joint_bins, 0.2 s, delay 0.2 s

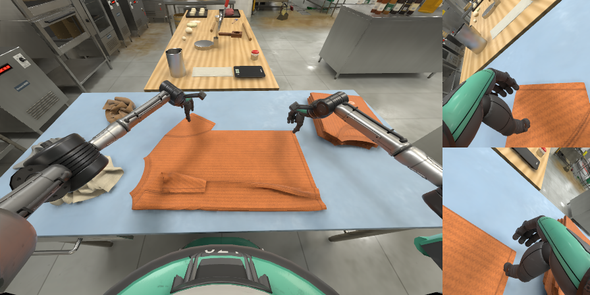R joints 48 52 -48 84 48 -55 27, 599 -325 864, 0 0 -100, 100 0 0, 47, tips 15 16 124, 21 78 125, 4 78 125, -12 79 122, -28 81 109. L joints 62 23 -59 61 34 -55 37, 686 153 860, 5 -1 -100, -100 1 -5, 60, tips 15 -10 124, 21 -84 125, 4 -85 125, -13 -85 122, -28 -86 109. Torso joints 290. Base. Head 0 48. Camera 112 0 1337, 61 0 -79, 0 -100 0

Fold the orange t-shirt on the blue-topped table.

124 127 127 126 125 133 129 128 128 128 128 128 128 128 128 128 128 128 128 128 128 128 128 127 123 127 119 127 132 126 159 128 128 128 128 128 128 128 128 128 128 128 128 128 128 128 128 128 128 128 128 128
